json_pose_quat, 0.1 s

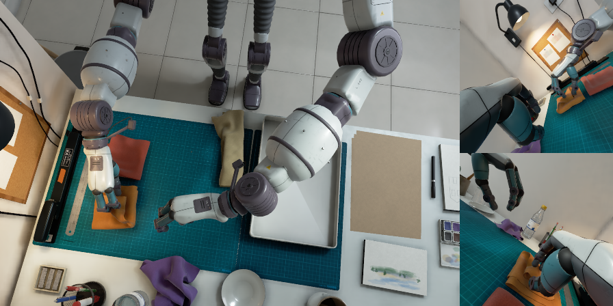R 806 -269 38, 40 10 -91, 90 15 41, 24, tips 21 36 153, 30 80 155, 6 81 154. L 854 -72 123, 31 -43 -85, -23 83 -51, 30, tips 21 -32 153, 30 -83 155, 6 -83 155. Base. Camera 924 78 1038, -29 -3 -96, -14 99 1
{"right": {"position": [0.806, -0.269, 0.038], "rotation": [0.123, 0.631, 0.747, 0.171], "gripper": 0.024, "thumb": [0.021, 0.036, 0.153], "index": [0.030, 0.080, 0.155], "middle": [0.006, 0.081, 0.154]}, "left": {"position": [0.854, -0.072, 0.123], "rotation": [0.121, -0.155, 0.948, -0.248], "gripper": 0.030, "thumb": [0.021, -0.032, 0.153], "index": [0.030, -0.083, 0.155], "middle": [0.006, -0.083, 0.155]}, "base": [0.000, 0.000, 0.000]}

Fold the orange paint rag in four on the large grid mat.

{"right": {"position": [0.808, -0.269, 0.038], "rotation": [0.094, 0.633, 0.758, 0.127], "thumb": [0.022, 0.037, 0.153], "index": [0.030, 0.079, 0.155]}, "left": {"position": [0.855, -0.072, 0.123], "thumb": [0.021, -0.033, 0.153], "index": [0.030, -0.082, 0.155]}}
